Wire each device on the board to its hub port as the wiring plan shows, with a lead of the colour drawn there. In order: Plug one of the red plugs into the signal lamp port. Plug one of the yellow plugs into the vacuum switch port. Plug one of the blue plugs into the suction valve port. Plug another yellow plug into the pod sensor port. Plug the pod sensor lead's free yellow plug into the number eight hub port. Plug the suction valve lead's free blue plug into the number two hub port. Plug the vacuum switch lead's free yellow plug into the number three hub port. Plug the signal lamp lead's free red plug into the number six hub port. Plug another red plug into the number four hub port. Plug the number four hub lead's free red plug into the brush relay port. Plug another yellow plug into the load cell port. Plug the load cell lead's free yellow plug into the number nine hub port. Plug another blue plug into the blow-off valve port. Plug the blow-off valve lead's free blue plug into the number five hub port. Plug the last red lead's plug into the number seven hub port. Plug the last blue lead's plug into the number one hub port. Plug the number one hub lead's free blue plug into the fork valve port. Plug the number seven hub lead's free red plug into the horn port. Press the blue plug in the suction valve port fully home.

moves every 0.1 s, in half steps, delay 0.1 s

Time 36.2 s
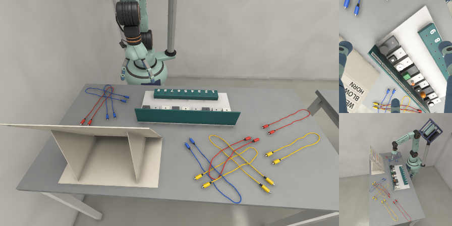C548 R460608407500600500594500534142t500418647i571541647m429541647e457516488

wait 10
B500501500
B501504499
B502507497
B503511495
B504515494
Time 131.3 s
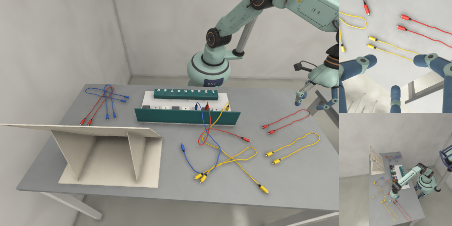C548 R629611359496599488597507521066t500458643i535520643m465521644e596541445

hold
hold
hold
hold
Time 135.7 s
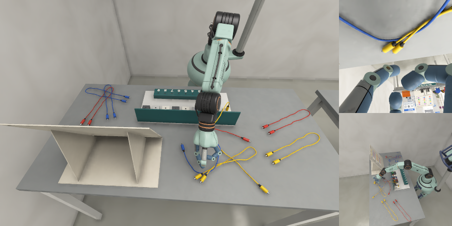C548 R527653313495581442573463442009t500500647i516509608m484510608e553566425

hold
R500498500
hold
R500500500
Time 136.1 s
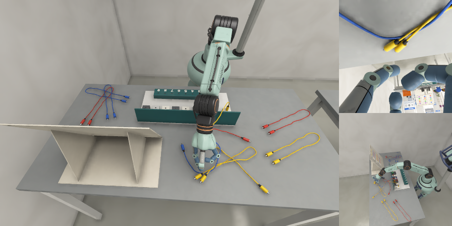C548 R526653312496581441573462443009t500500647i516509608m484510608e552567424

R502512499
R503542497
R503566495
R501558494
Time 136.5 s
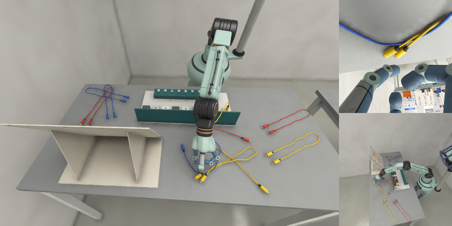C548 R527661311496581442573462443009t500500647i516509608m484510608e552572422

R500538498
R502522500
R501522502
R502520500t500494504
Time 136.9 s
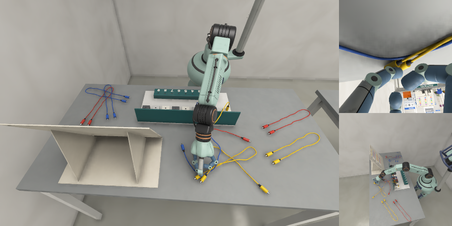C548 R526665311495580441573462443013t500506643i516509608m484510608e551575421

hold
Rt500491505
Rt500487507
R506512499t500486508
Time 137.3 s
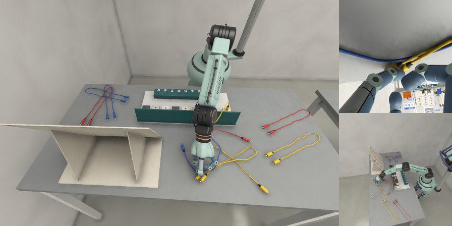C548 R527666310495580441573462443015t500509641i516509608m484510608e551575421

R523512491t500488508
R539514482t500486508
R546514478t500485508
R538508478t500486506
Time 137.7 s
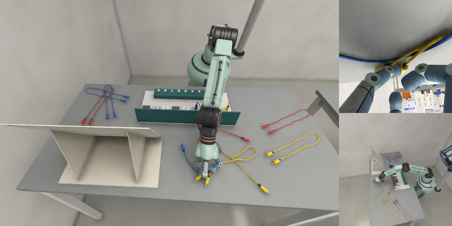C548 R532667308496581441573462443010t500501646i516509608m484510608e553577420

R524498487
R507490496t500493503
R502476499
R500456500t500496502
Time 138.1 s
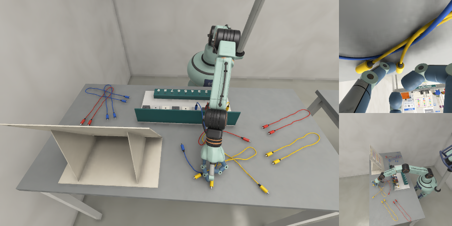C548 R536665305496581441573462443015t500491651i516509608m484510608e556578419

R500436500t500507497
R500434500t500510496
R500460500t500509496
R500486500
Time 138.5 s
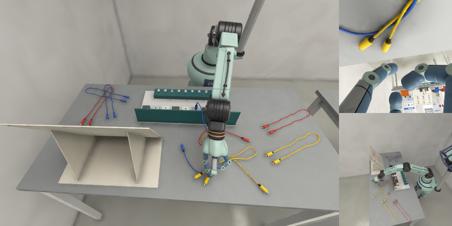C548 R536653306496581441573462443011t500497648i516509608m484510608e556572421

hold
hold
Rt500499500i501501501m500500501
Rt500484505i505503515m495503515
Rt500456508i522513534m478512534
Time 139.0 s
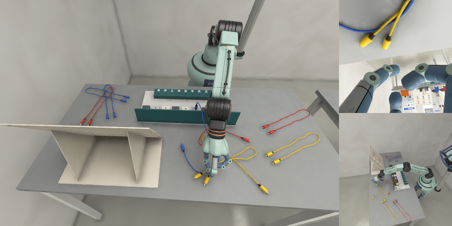C548 R536652306496581441573462443011t500499647i516509609m483510609e556571421

Rt500436503i544525536m456525536
Rt500442496i545526522m455526522
Rt500461492
Rt500481493i516509498m484509498
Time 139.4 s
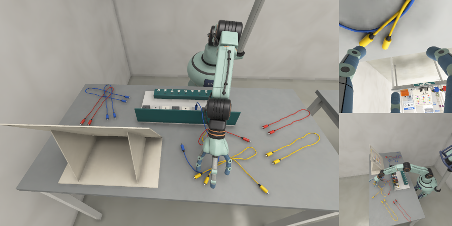C548 R536652306496581441573462443132t500426650i564537648m436537648e556571421

hold
Rt500497499m496502499
R505502495
R517502479500502500500
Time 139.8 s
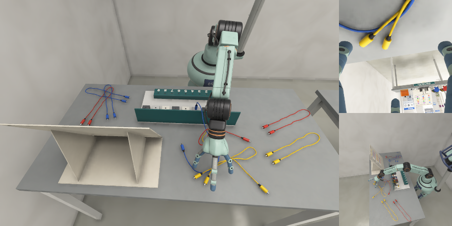C548 R536652305496581441573462443142t500418647i571541647m429541646e556571421

R530502466
R538504460
R531508464
R517520479
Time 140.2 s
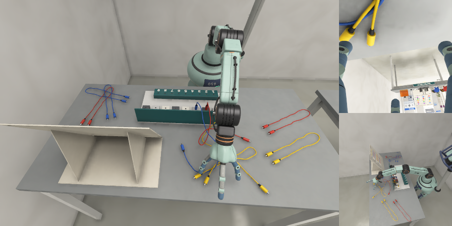C548 R542653298495581442572463442142t500418647i571541647m429541646e559578418

R505528495
R500528500
R502522499
R507514497
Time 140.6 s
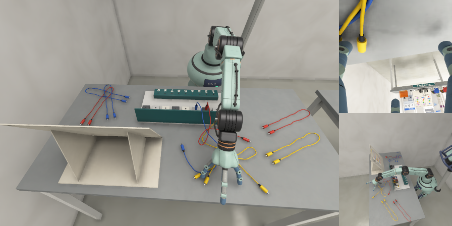C548 R544658297495581442572462442142t500418647i571541647m429541646e560584416

R512504494
R521500490
R527500488
R530500486
